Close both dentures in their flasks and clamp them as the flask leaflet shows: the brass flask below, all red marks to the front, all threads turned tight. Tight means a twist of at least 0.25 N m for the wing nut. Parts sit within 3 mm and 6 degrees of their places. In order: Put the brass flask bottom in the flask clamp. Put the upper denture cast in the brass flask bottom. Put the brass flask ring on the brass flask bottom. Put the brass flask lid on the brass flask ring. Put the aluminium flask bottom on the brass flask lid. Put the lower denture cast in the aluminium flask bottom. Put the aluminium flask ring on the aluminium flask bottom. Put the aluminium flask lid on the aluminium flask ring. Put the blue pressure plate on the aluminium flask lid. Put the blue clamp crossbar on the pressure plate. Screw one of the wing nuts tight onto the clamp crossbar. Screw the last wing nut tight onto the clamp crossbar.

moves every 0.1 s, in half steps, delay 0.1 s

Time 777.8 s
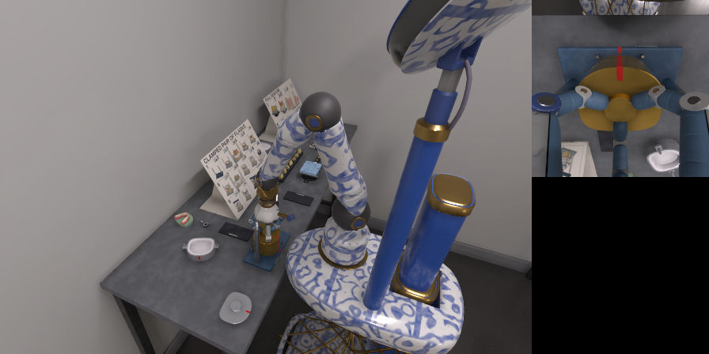C535 R502705451500600500418500443030t500477631i520511631m481511631e533573421

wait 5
Rt500513493i485490490m513490491
Rt500505497i493495497m506495497
Rt500499500i500500501m500500501
Rt500499500i501500500m499501500
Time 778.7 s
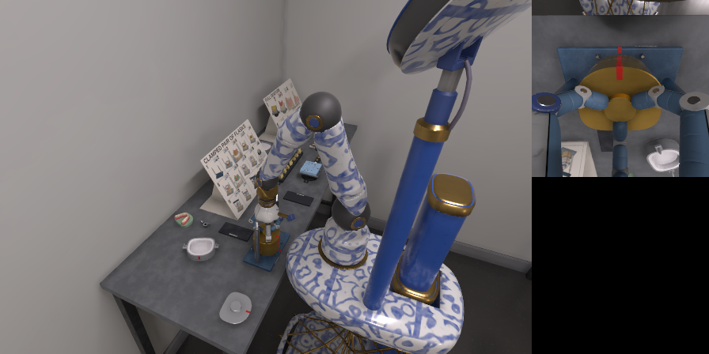C535 R502705451500600500418500443030t500476632i520511632m480511632e533573421

Rt500498500i502501500m499501500
R500496500t500498499i502501499m498501499
R500480500t500497499i503502499m497502499
R500458500t500498500i502501500m498501500
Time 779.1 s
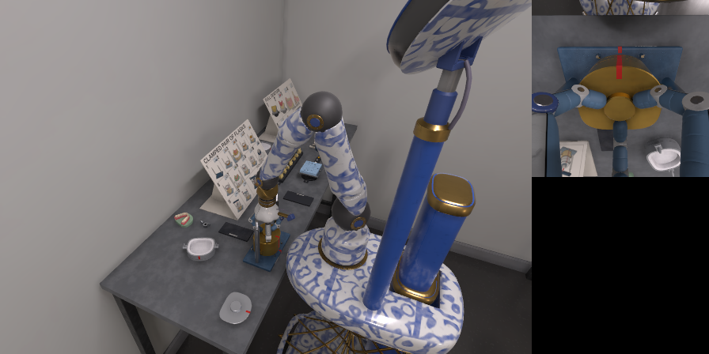C535 R502704451500600500418500443035t500473631i523512632m478512632e534573421

R501424498t500494502i506504503m494504502
R501394498t500492507i510507510m489506509
R502376501t500486514i513508514m488507513
R501372503t500484513i512508510m484510512
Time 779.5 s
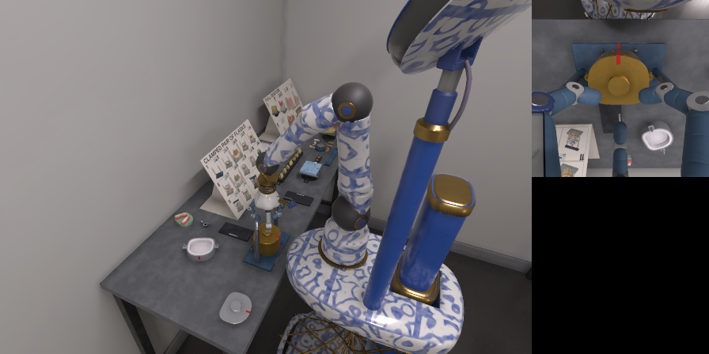C535 R502687450499600500418499443053t500466636i531517638m470517637e551568424

R492386497500506500500t500482508i516509506m484510507
R479406485500514500500t500483502i516510502m483510503
R452440467499528497500t500488500
R425474453499542497500t500492499i507504500
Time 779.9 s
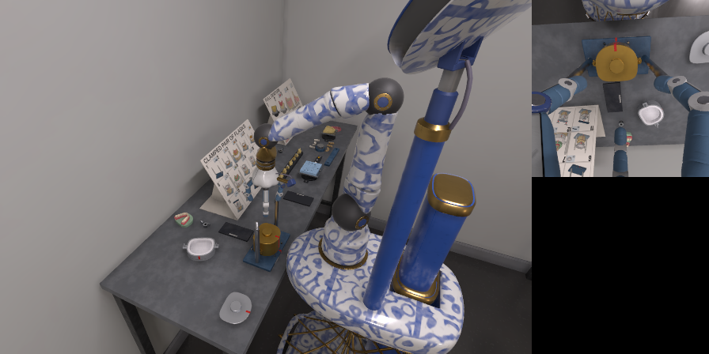C535 R499665449499600500414499449097t500444647i549528647m451529647e572568432

R405514454498550499500
R398546471497552501500
R398570490497552501500t500499500
R398584503499550502500
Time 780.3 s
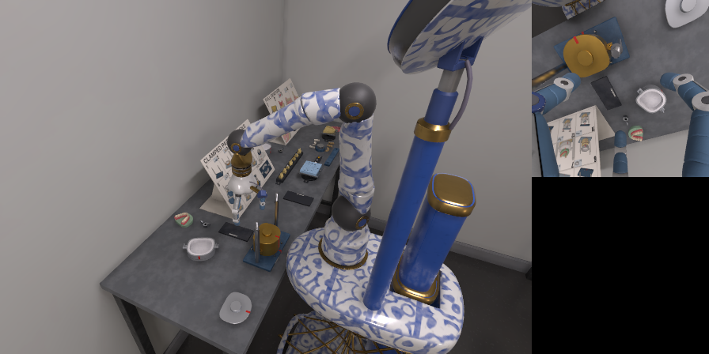C535 R480669441501600500402501482106t500439646i553530647m447531647e553568423

R402588508501548503500
R404590509501546503500
R401590509501546503500
R406588510498546503500
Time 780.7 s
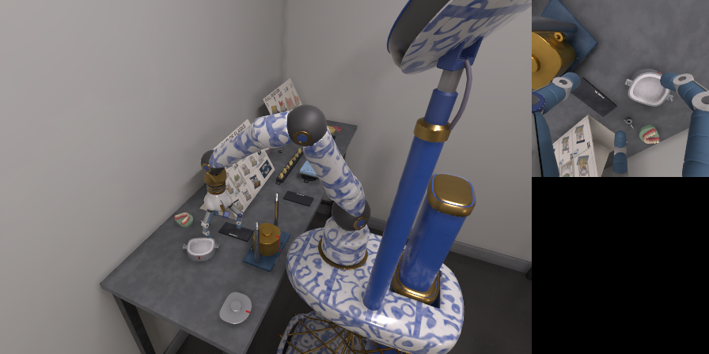C535 R460687443501600500401501516107t500439646i553530647m447531647e524578413

R415578510498542503500
R429564507501534503500
R451546505501524503500e451550493
R469530503501514503500
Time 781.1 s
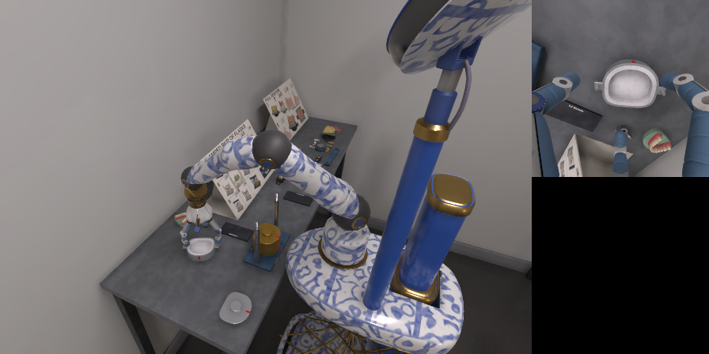C535 R444701444501600500409501542107t500439646i553530647m447531647e504593411

R486514503501506503500
R496506502499502502500
hold
hold
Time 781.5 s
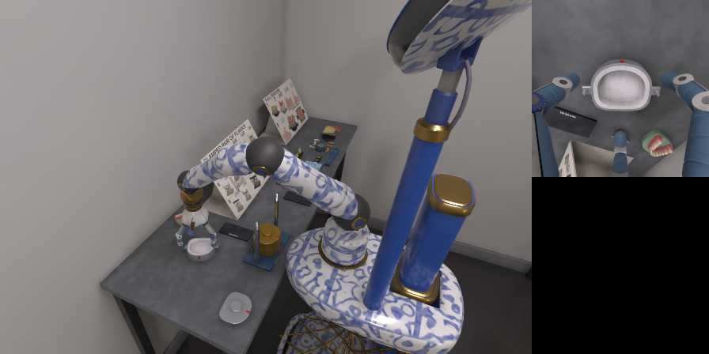C535 R441704445500600500411500546107t500439646i553530647m447531647e500597411

R498516503
R497536505502502501500
R497554505
R499560504
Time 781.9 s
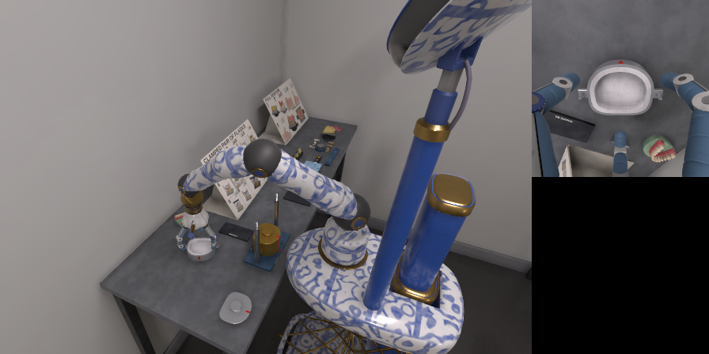C535 R441709446500600500411500546107t500439646i553530647m447531647e499599411

R501552503
R500536500
R501520498
R500506500
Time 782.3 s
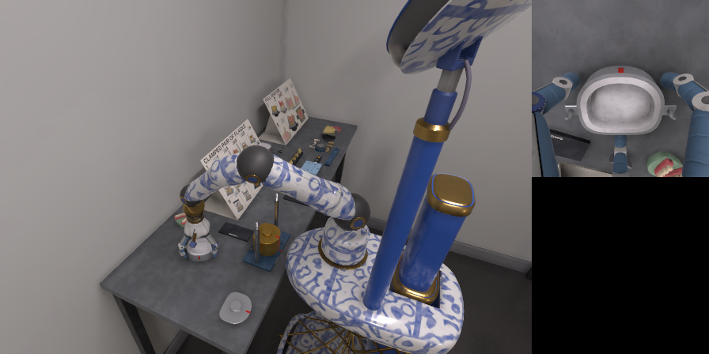C535 R441719446500600500411500546107t500439646i553530647m447531647e495604412

hold
Rt500503500i498499500m501499500
Rt500509500i493496500m506496500
Rt500512500i490494500m509495500
Ri490495500m510495500
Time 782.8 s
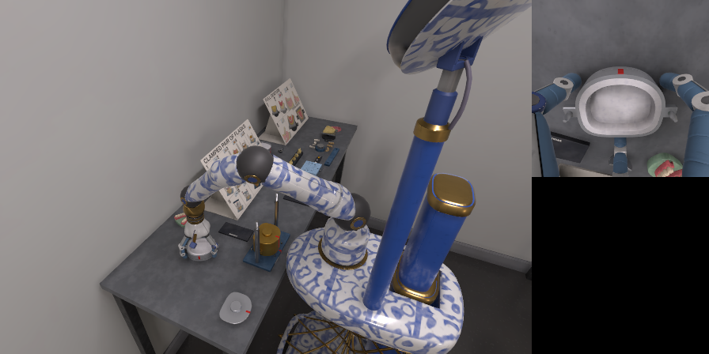C535 R440719446500600500411500547102t500442647i551529647m448530647e494605413

Rt500496500i499499500m500500499
Rt500506500i486492499m512493499
Rt500518498i473484495m526485495
Rt500527496i464480490m536480491
hold
Ri466482491
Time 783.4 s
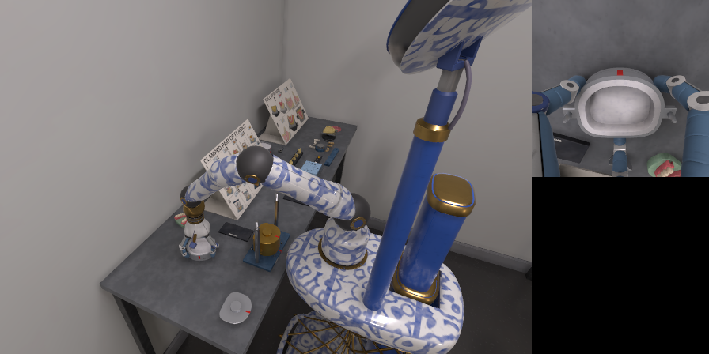C535 R440719446500600500411500546090t500446647i546525646m453526646e494605413

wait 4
R502498501
hold
Ri465483491
hold
hold
R500478500
R503454499
R512418504500496500500
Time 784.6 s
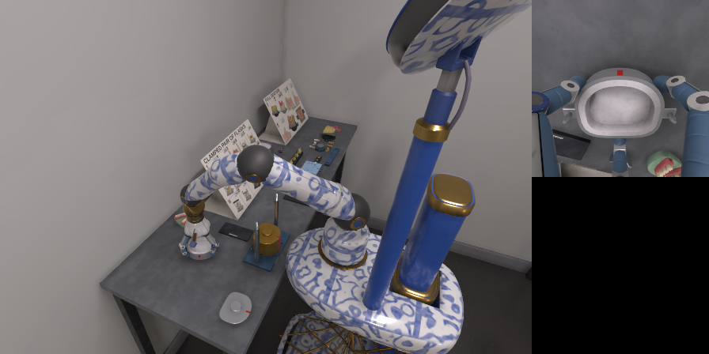C535 R441717446500600500411500546090t500447646i545525646m453526646e495604413

R524394507500488500500e551438494
R547382513500478500500e569426499
R571392517500468500500
R589408525501460498500
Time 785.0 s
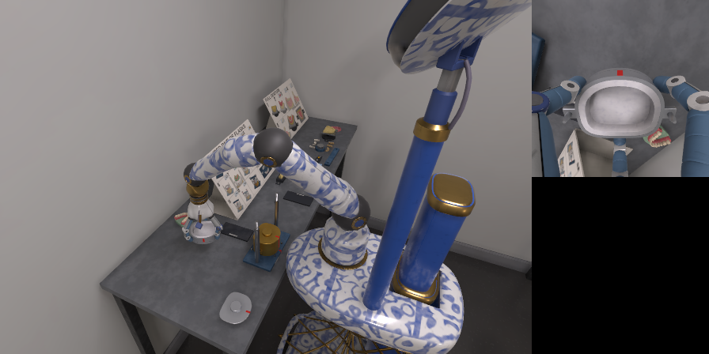C535 R448696448499600500407499537090t500447646i545525646m453526646e505592412

R602418529501454498500
R607426528501452498500
R609428529501452498500
R609430529501450498500
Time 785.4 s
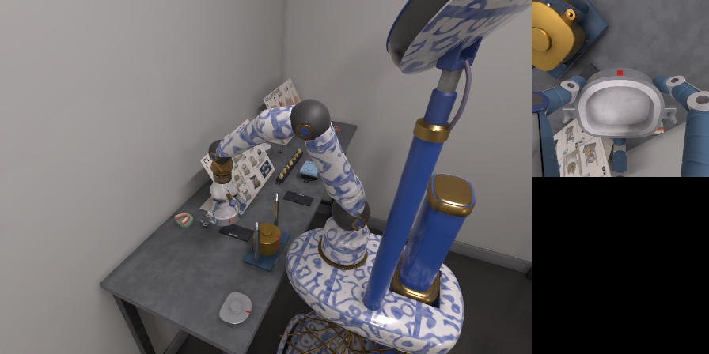C535 R469680453498600500400498505090t500447646i545525646m453526646e527576417

R610430527499450497500i465484491
R608434519501450496500
R605440507502448497500
R587456483501450498500
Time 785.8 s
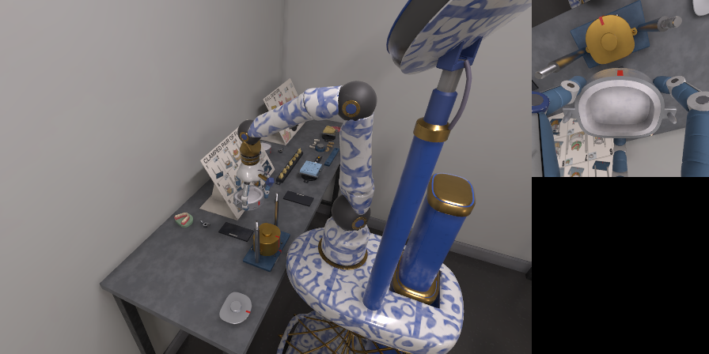C535 R491666457499600500405499469090t500447646i545525646m453526646e554568425

R571472461501456498500
R546486459499468497500
R523494470499480497500
R510498485499490497500
